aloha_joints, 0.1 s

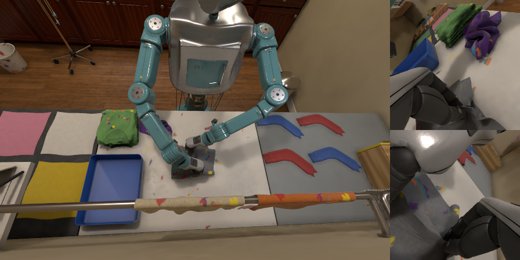R joints 74 15 -74 52 94 -55 -64, 612 -57 49, 17 -1 -98, 8 100 0, 0, tips 15 37 126, 22 50 126, 3 51 126. L joints 84 12 -99 76 95 -41 -27, 487 -64 50, 1 0 -100, -10 99 0, 0, tips 15 -43 125, 18 -56 125, 5 -50 126. Torso joints 299. Base. Camera 812 -132 905, -45 9 -89, 2 100 9
[1.458, 0.210, -1.729, 1.328, 1.658, -0.711, -0.465, 0.00, 0.015, -0.043, 0.125, 0.018, -0.056, 0.125, 0.005, -0.050, 0.126, 1.294, 0.268, -1.289, 0.906, 1.641, -0.959, -1.125, 0.00, 0.015, 0.037, 0.126, 0.022, 0.050, 0.126, 0.003, 0.051, 0.126, 0.299, 0.000, 0.000, 0.000]

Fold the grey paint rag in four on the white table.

[1.451, 0.208, -1.728, 1.320, 1.659, -0.709, -0.474, 0.00, 0.019, -0.079, 0.106, 0.020, -0.036, 0.115, 0.005, -0.037, 0.118, 1.291, 0.258, -1.286, 0.884, 1.644, -0.959, -1.141, 0.00, 0.020, 0.077, 0.106, 0.018, 0.025, 0.113, 0.005, 0.037, 0.119, 0.299, 0.000, 0.000, 0.000]
